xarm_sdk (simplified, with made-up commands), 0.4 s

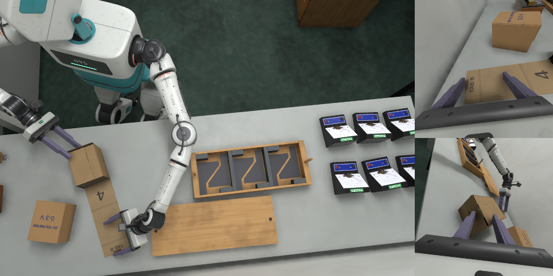R 441 2 94, 36 85 -37, 80 -9 59, 50. L 715 237 23, 46 -62 -64, -80 -60 0, 111. Base. Camera 540 563 1227, -24 -6 -97, -26 97 0
right.set_servo_cartesian([440.5, 1.6, 93.6, 122.2, -45.8, 132.7])
right.set_gripper_position(335)
left.set_servo_cartesian([715.3, 237.2, 22.5, 179.7, -50.2, -53.2])
left.set_gripper_position(737)
base.move(0.0, 0.0, 0.0)

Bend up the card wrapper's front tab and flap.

right.set_servo_cartesian([441.4, 1.9, 87.2, 124.0, -46.0, 131.2])
right.set_gripper_position(330)
left.set_servo_cartesian([717.0, 237.4, 24.8, 183.3, -49.8, -56.2])
left.set_gripper_position(733)
